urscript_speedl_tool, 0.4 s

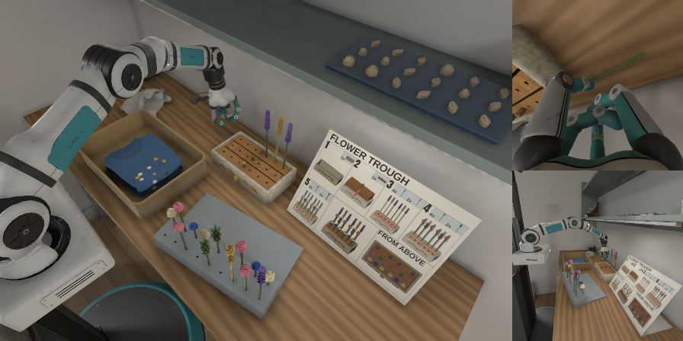R -96 770 918, 18 98 -7, 64 -6 77, 23, tips 0 -21 144, -10 3 116, 11 15 147, -11 15 146, 21 7 90. Base. Camera 847, 1 76 65, 100 -2 0

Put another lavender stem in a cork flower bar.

speedl(in_tool([-0.011, 0.006, 0.053, 0.02, 0.09, -0.01]), a=5)
rq_move(218)
set_thumb([0.000, 0.004, -0.002])
set_index([0.000, 0.000, 0.000])
set_middle([0.000, 0.000, 0.000])
set_ring([0.000, 0.000, 0.000])
set_little([0.000, 0.000, 0.000])
set_base([0.000, 0.000, 0.000])
